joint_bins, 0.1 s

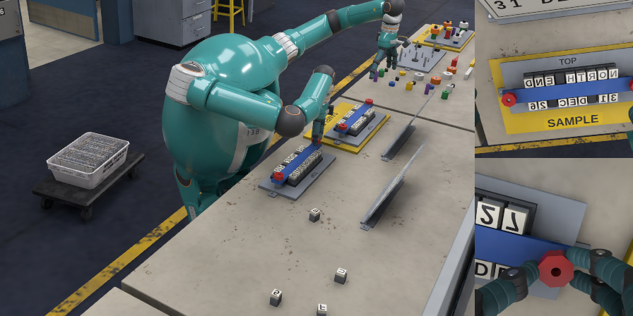R joints 95 -2 -68 94 78 -98 -7, 243 187 68, 1 1 -100, -49 87 1, 22, tips 0 -20 145, 12 19 146, -12 20 146. L joints -25 93 62 106 -76 113 -73, 276 517 248, 1 0 -100, 3 -100 0, 126, tips 0 75 145, 12 -74 147, -12 -74 147. Torso joints 471. Base. Camera 1148 -1241 954, -57 64 -51, 73 68 4

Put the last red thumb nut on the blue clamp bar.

126 126 129 128 126 125 172 13 128 128 128 128 128 128 128 128 128 128 128 128 128 128 128 128 255 128 128 128 128 128 128 128 128 128 128 128 128 128
